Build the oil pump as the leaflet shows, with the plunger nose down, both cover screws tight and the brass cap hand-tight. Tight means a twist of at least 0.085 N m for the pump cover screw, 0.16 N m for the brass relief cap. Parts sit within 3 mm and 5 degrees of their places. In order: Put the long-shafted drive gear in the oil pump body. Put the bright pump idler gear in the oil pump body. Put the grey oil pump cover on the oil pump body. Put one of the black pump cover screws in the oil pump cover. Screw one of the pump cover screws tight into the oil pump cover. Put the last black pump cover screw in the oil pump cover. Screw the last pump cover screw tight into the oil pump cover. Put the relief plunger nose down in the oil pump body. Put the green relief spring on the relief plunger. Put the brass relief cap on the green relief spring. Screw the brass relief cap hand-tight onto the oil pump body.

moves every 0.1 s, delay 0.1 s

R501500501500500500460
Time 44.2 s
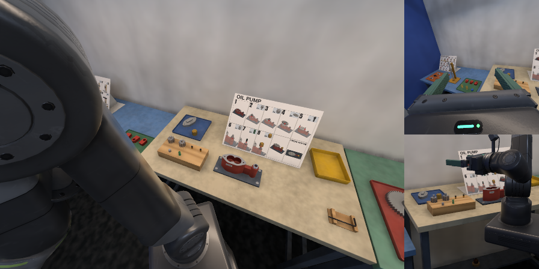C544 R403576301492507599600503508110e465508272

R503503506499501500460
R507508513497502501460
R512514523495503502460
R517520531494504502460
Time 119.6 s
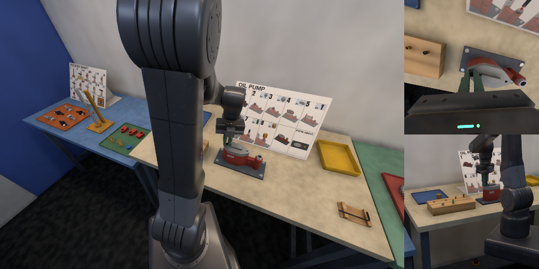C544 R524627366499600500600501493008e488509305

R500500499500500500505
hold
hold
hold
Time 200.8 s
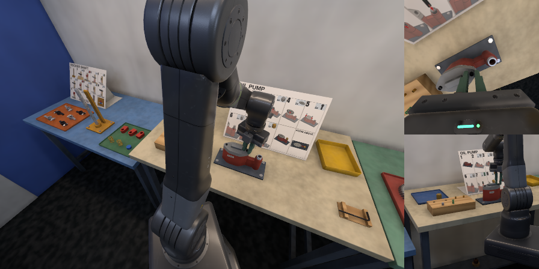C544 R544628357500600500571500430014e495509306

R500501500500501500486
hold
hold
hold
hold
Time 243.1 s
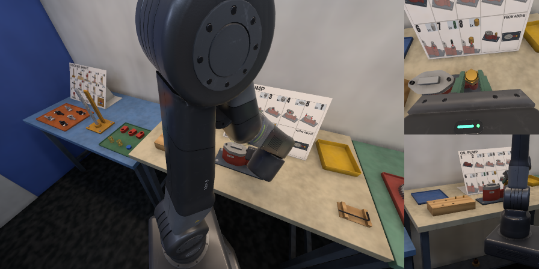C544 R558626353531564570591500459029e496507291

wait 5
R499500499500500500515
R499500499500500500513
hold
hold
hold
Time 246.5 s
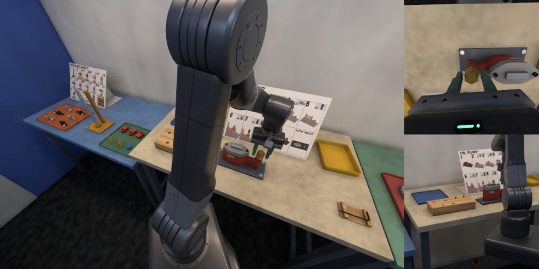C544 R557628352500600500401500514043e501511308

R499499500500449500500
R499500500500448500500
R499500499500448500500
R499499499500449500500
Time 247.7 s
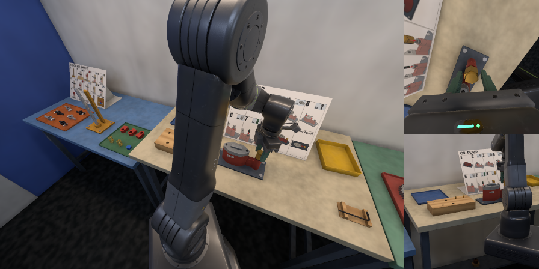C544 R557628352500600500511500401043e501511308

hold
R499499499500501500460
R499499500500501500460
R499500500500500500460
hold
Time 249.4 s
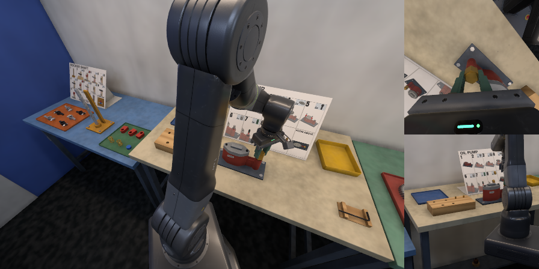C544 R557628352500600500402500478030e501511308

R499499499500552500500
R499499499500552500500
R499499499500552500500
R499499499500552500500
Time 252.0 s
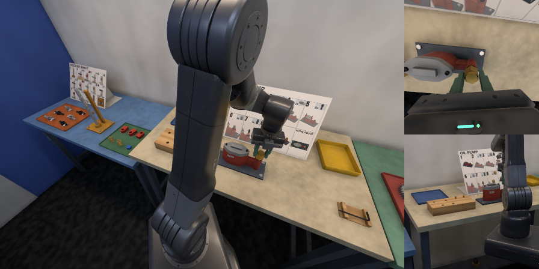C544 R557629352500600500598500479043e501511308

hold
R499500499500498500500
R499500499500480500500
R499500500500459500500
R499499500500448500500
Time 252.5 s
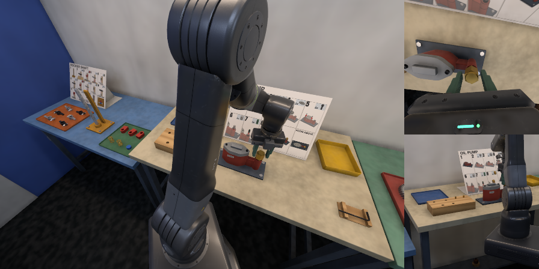C544 R557629352500600500600500499043e501511308

R499499500500446500500
R499499499500446500500
R499500499500446500500
R499500499500446500500
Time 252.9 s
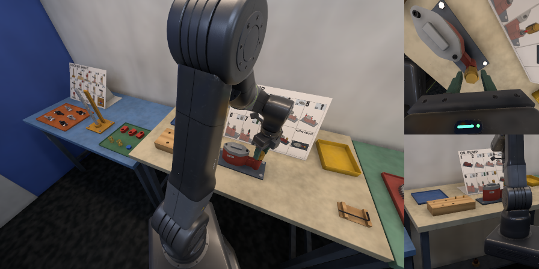C544 R557629352500600500577500564043e501511308

R499499500500446500500
R499499500500446500500
R499499500500446500500
R499500499500446500500
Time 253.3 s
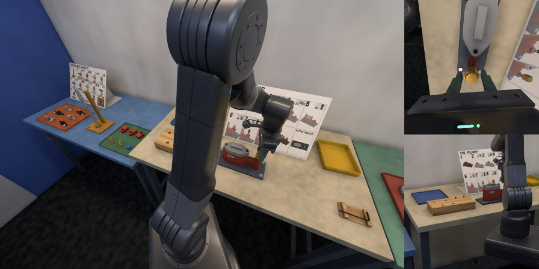C544 R557629352500600500508500600043e501511308

R499500499500446500500
R499499500500446500500
R499499500500446500500
R499500500500446500500
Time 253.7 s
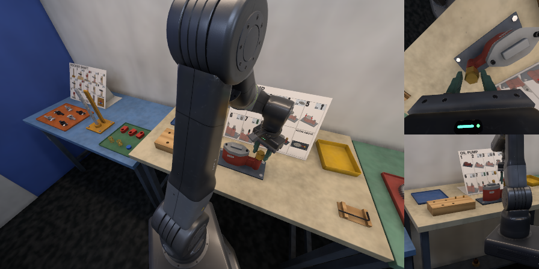C544 R557629352500600500426500567043e501511308

R499500499500446500500
R499499499500446500500
R499499500500446500500
R499499500500446500500
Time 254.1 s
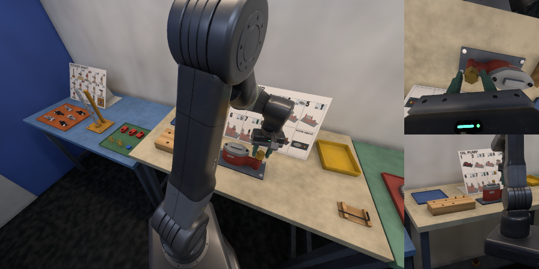C544 R557629352499600500400499504043e501511308

R499500500500446500500
R499500499500446500500
R499499499500446500500
R499499500501446500500
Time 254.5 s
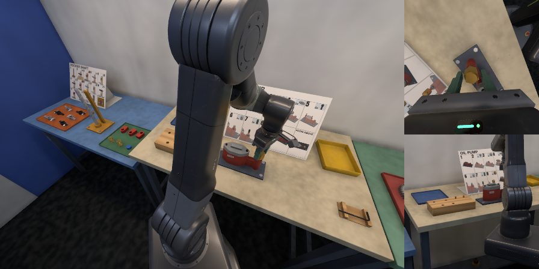C544 R557629352499600500436499424043e501511308

R500499500501446500500
R500500499500446499500
R499500499500449499500
R498499500500466500500
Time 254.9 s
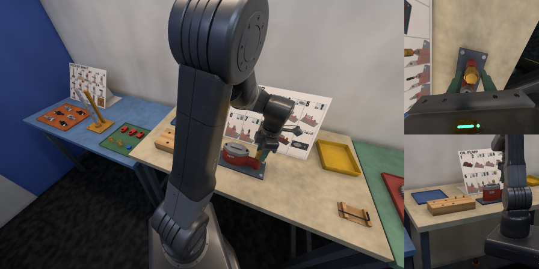C544 R558629352500600500500500400043e501511308

R499499500
R499500500500498500500
hold
R499499499500500500460
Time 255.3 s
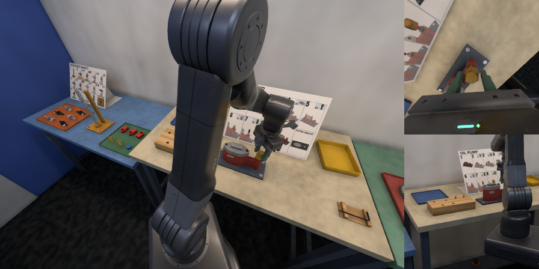C544 R557629352500600499530500405043e501511308

R499499499500500500460
R499499500500500500460
hold
R499500500500500500461
hold
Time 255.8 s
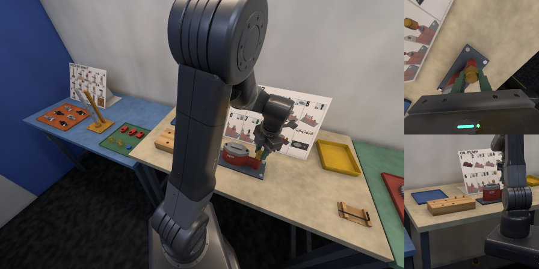C544 R557629352499600499531500405030e501511308

R499500499500503500500
R499500499500521500500
R499500499500541500500
R499500499500551500500
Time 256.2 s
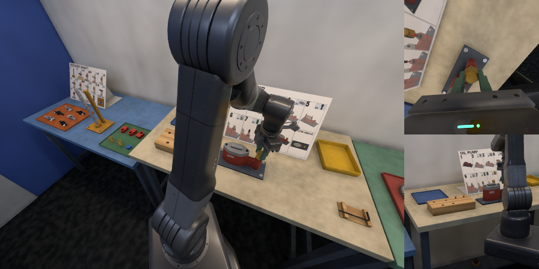C544 R557629352499600500510500400030e501511308

R499500499500554500500
R499500499500554499500
R499500499500554499500
R499500499500554500500
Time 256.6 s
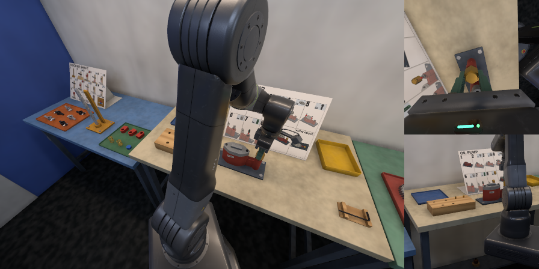C544 R557629352499600500436500423030e501511308

R499500499500554500500
R499500499500554500500
R499500499500554500500
R499500499500554500500
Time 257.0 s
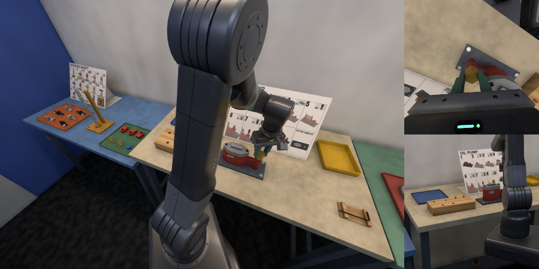C544 R557629352500600501400500503030e501511308

R499500499500554500500
R499500499500554500500
R499500499500554500500
R499500499500554500500
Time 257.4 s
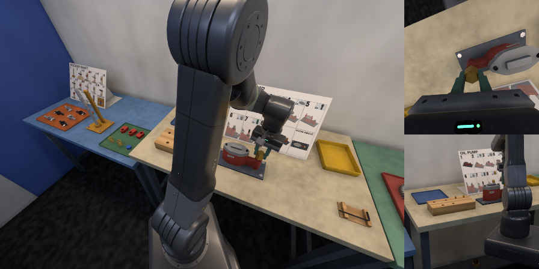C544 R558629352500600501433500574030e501511308

R499500499500555500500
R499500499500555500500
R499500499500554500500
R498500499500554500500
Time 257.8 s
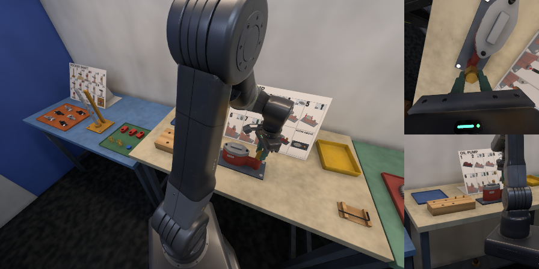C544 R558629352501600500498500600030e501511308

R498500499500554500500
R499500499500554500500
R499500499500554500500
R499500500500554500500
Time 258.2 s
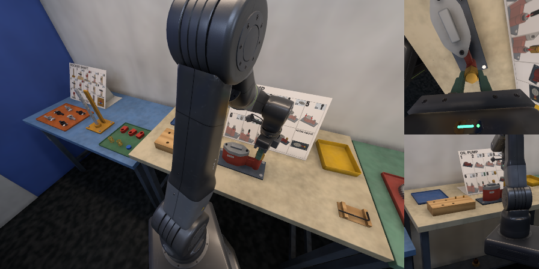C544 R558629352501600500577500564030e501511308

R499500500500554500500
R499500500500554500500
R499500500500552500500
R499500500500534500500
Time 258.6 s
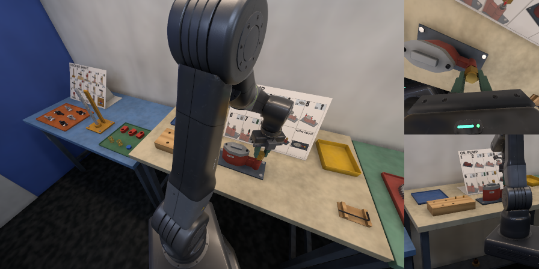C544 R557629352500600499600500499030e501511308

R499500500500513500500
hold
hold
R499500500500500500514
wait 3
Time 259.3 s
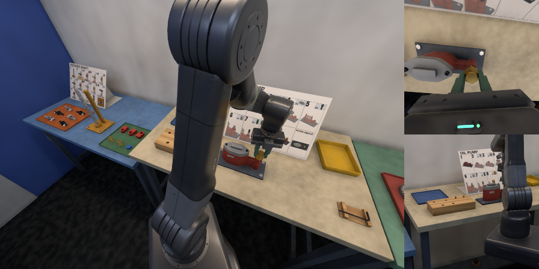C544 R557629352500600499598500479030e501511308

hold
hold
R499499499500498500500
R499499499500480500500
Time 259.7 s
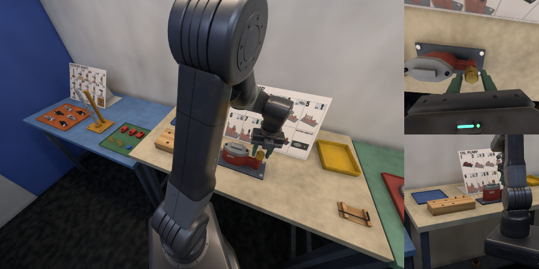C544 R557629352500600499598500479044e501511308

R499499499500459500500
R499500500500448500500
R499500500500446500500
R499499500500446500500
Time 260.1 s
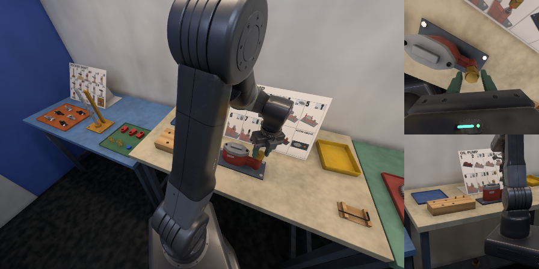C544 R557629352500600499596500528044e501511308

R499499499500446500500
R499499499500446500500
R499500500500446500500
R500500500500446500500
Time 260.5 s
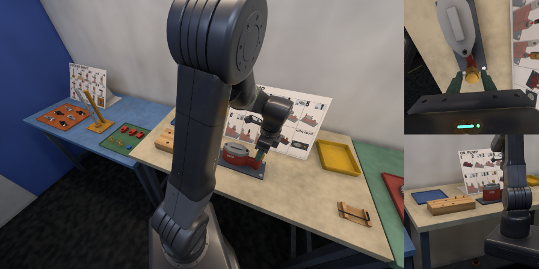C544 R557629352501600500537500593044e501511308

R499500500500446500500
R499499500500446500500
R499499500500446500500
R499499499500446500500
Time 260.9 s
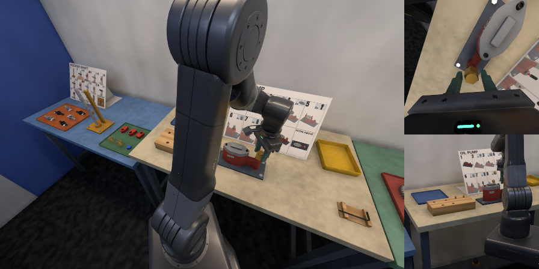C544 R557629352500600500468500595044e501511308

R499500499500446500500
R499500500500446500500
R499499500500446500500
R499499499500446500500
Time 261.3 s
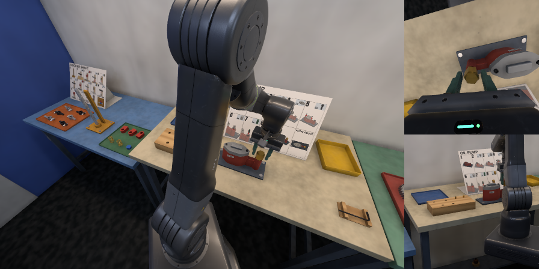C544 R557629352500600501406500533044e501511308

R499499499500446500500
R499500500500446500500
R499500500500446499500
R499500500500446499500
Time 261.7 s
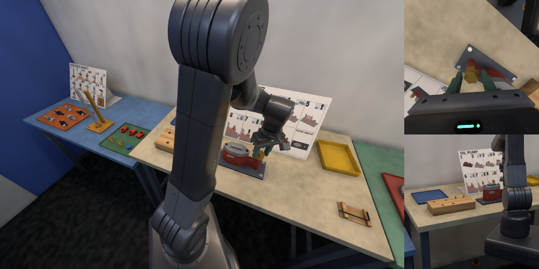C544 R557629352499600500411499455044e501511308

R499499499500446500500
R499499499500446500500
R499499499500446500500
R499499500500446500500
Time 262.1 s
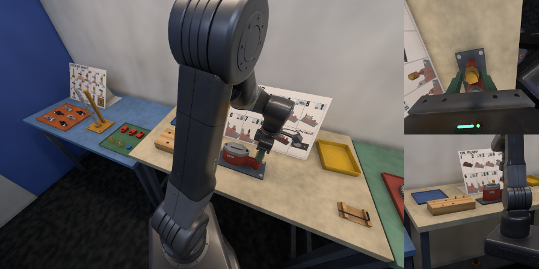C544 R557629352499600500461500408044e501511308

R499500500500448500500
R499500500500466500500
hold
R499499499500498500500
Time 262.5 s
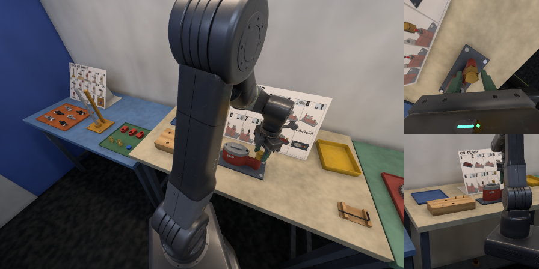C544 R557629352499600499529500404044e502511308

hold
hold
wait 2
R499500500500500499460
R499500500500500499460
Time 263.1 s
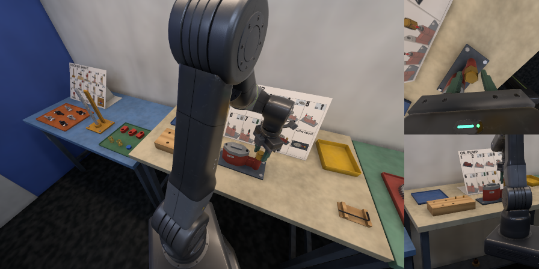C544 R557629352499600499530500405044e501511308

R499499500500500500460
hold
hold
R499500499500500500490
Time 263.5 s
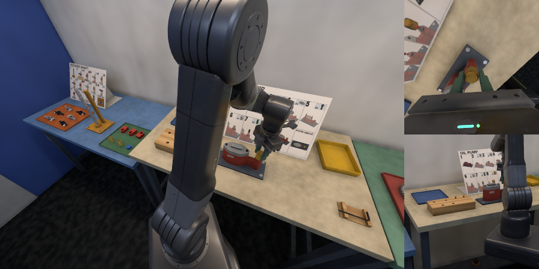C544 R557629352500600499530500405030e501511308

R499500499500510500490
R499500499500531500490
R499500499500548500500
R499500499500554500500
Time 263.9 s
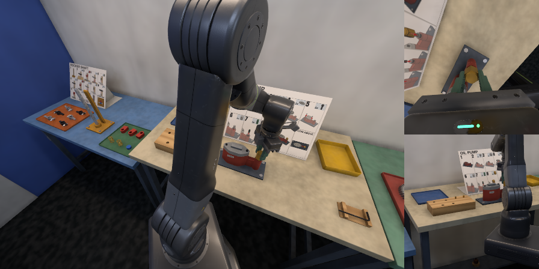C544 R557629352500600500510500401030e501511308

R499500499500554500500
R499500499500554500500
R499500499500554500500
R499500499500554500500
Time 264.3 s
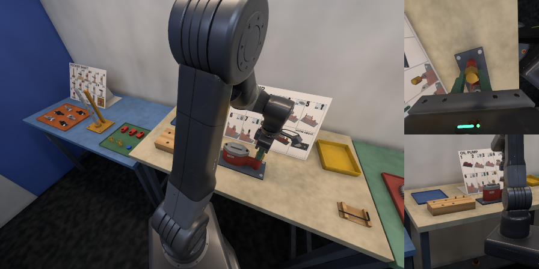C544 R557629352499600500436500423030e501511308

R499500499500554500500
R499500499500554500500
R499500499500554500500
R499500499500554500500
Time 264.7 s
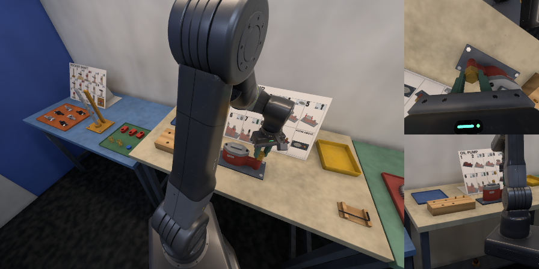C544 R557629352499600501400499503030e501511308

R499500499500554500500
R499500499500554500500
R499500499500554500500
R499500499500554500500
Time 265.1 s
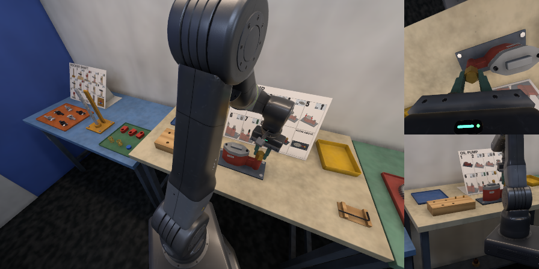C544 R557629352500600501426499567030e501511308

R499500499500554500500
R499500499500554500500
R499500499500554500500
R499500499500555500500
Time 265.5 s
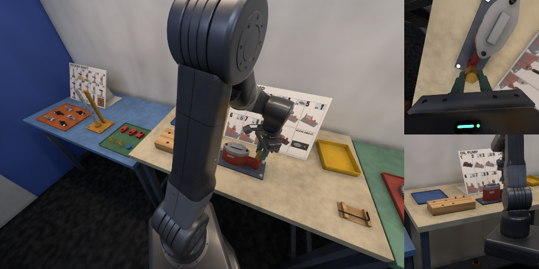C544 R558629352500600501507499600030e501511308

R499500499500555500500
R499500499500554500500
R499500499500554500500
R499500500500554500500
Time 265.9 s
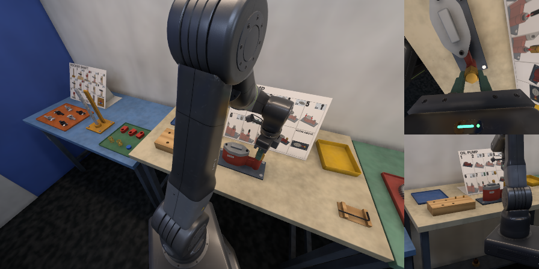C544 R558629352501600500577499564030e501511308

R499500500500554500500
R499500500500554500500
R499500500500544500500
R499500500500523500500
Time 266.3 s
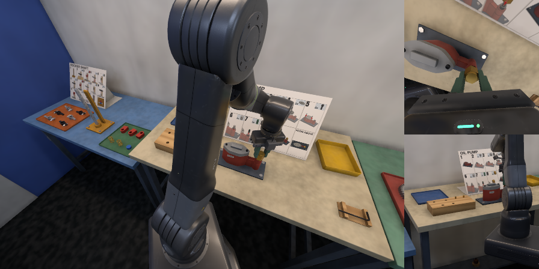C544 R557629352500600500600500499030e501511308

hold
hold
R499500500500500500514
hold
hold
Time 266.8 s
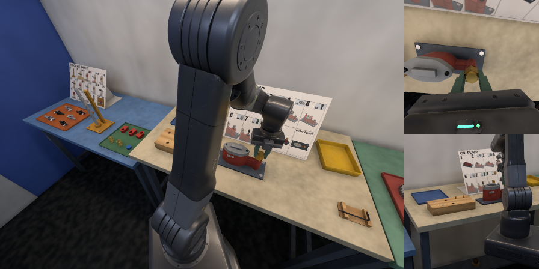C544 R557629352500600499598500478030e501511308

hold
hold
hold
R499499499500498500500
R499499499500480500500
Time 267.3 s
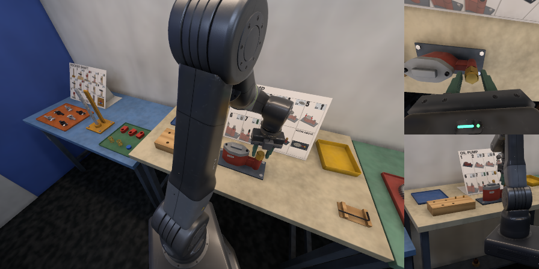C544 R557629352500600499598500479044e501511308

R499499499500459500500
R499500500500448500500
R499500500500446500500
R499500500500446500500
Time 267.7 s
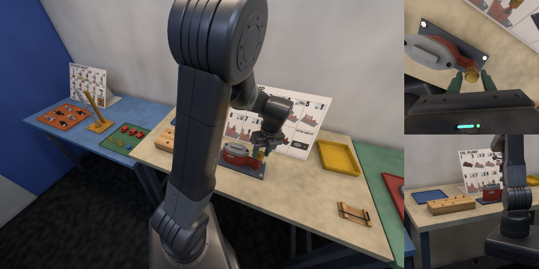C544 R557629352500600500596500528044e501511308

R499499499500446500500
R499499499500446500500
R499499500500446500500
R500500500500446500500
